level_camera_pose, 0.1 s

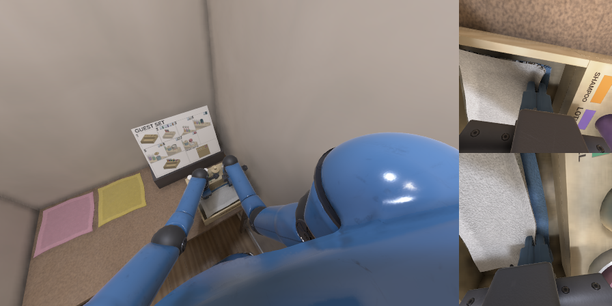R 5 872 470, 1 100 0, -49 0 87, 4. L -138 872 389, 0 100 0, -49 0 87, 4. Base. Camera 911, 0 77 63, 100 0 0
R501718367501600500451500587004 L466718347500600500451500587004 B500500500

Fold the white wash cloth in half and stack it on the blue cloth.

R501718367500600500451500587024 L466718347500600500451500587024
